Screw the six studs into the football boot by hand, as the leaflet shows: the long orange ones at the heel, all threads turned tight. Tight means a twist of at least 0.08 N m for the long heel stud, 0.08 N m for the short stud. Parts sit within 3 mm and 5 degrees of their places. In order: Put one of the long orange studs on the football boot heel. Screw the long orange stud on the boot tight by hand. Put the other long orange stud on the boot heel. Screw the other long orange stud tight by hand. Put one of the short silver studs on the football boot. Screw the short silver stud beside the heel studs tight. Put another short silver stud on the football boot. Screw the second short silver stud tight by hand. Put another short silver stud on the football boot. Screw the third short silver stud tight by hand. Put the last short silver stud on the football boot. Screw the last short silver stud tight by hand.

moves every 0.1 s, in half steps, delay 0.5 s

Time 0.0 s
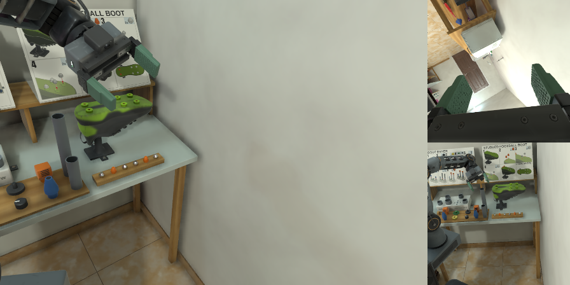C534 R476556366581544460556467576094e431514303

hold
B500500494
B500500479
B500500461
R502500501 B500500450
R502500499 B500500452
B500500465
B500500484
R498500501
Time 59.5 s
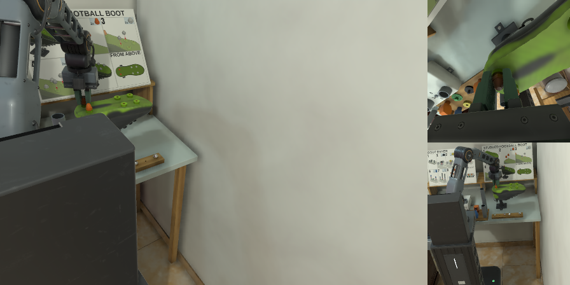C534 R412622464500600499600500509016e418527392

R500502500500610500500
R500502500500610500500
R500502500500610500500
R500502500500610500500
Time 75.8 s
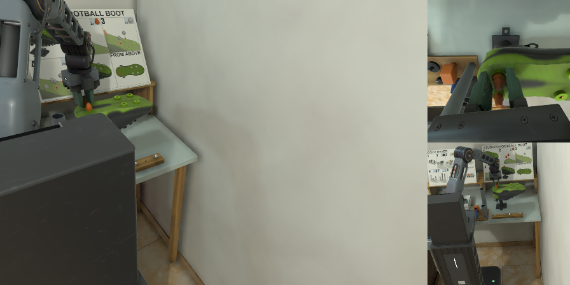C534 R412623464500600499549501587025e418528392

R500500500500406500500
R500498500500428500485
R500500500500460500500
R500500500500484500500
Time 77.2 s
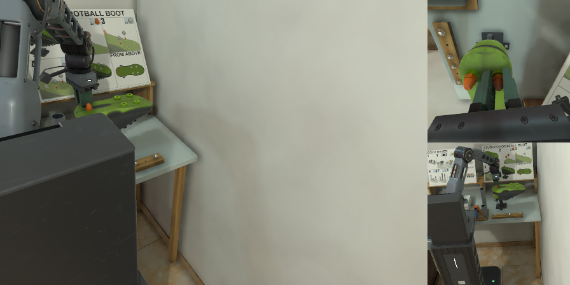C534 R412623464501600499424501565016e418528393

R500500500500616500500
R500500500500616500500
R500500500500616500500
R500500500500616500500
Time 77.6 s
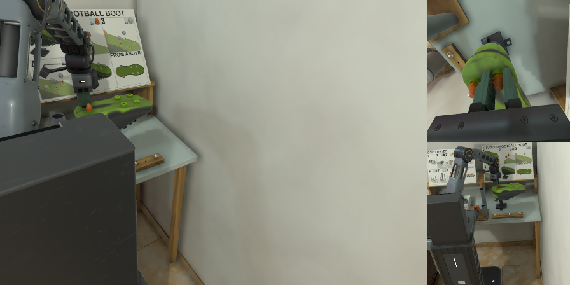C534 R412623464501600500477501597016e418527392

R500500500500616500500
R500500500500616500500
R500502500502616501500
R500502500502616501500
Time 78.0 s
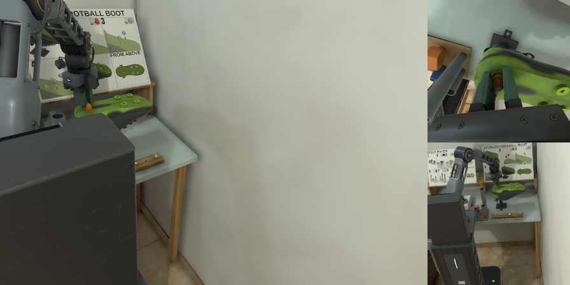C534 R412623464501600499547500588016e418528392

R500500500500616500500
R500500500500616500500
R500502500500616500500
R500500500500616500500
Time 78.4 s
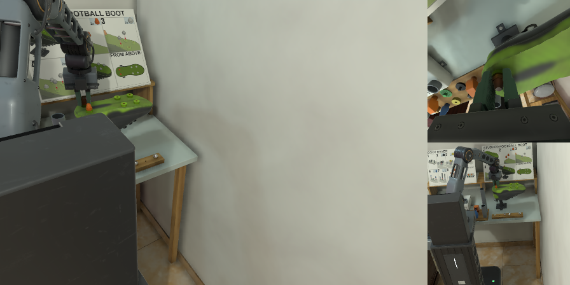C534 R412623464501600499599499514016e418528393

R500500500500616500500
R500500500502616501500
R500502500502616501500
R500502500500616500500
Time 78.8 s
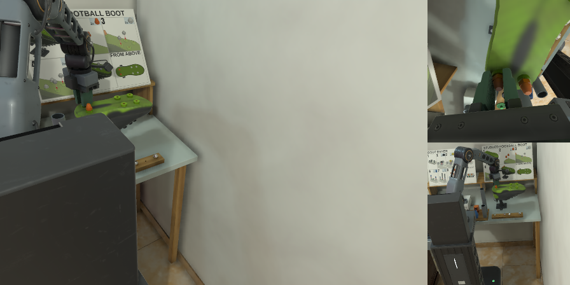C534 R412623464501600499577499436016e418528393

R500502500500616500500
R500500500500616500500
R500500500500614500510
R500500500500596500508
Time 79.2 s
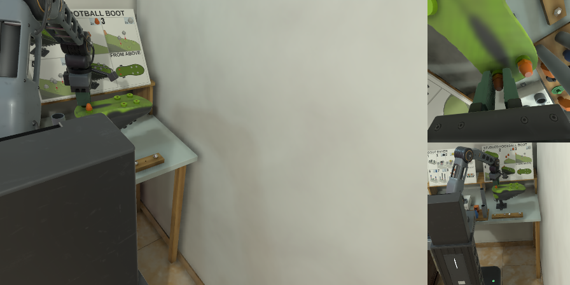C534 R412623464501600499504499400016e418528392

R500500500500570500500
R500500500500538500500
hold
hold
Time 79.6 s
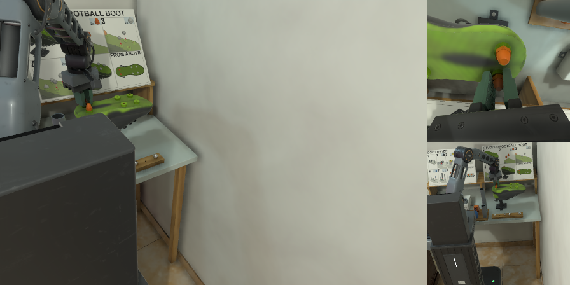C534 R412623464500600499429500430016e418528393

R500500500500492500500
R500500500500456500500
R500500500500416500500
R500500500500394500500
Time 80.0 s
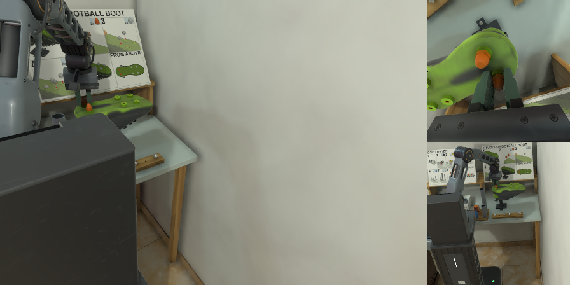C534 R412623464500600499406500466024e418528393

R500500500500390500500
R500500500500390500500
R500500500500390500500
R500500500500390500500
